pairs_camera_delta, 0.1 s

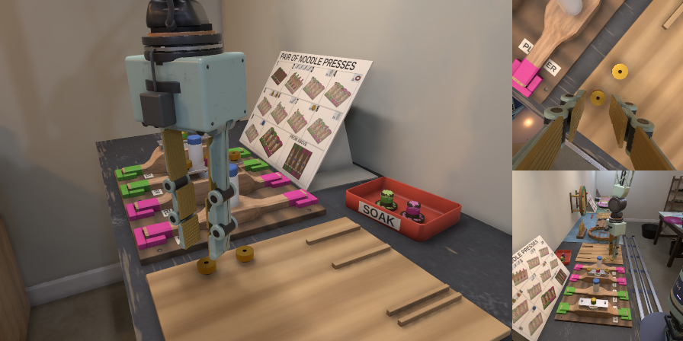R -74 88 511, 4 93 38, 84 18 -51, 41. Camera 329, -3 -93 -37

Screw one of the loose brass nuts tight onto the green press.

position x=+0 y=+1 z=+0 rotation rx=-0.4 ry=+0.1 rz=-0.1
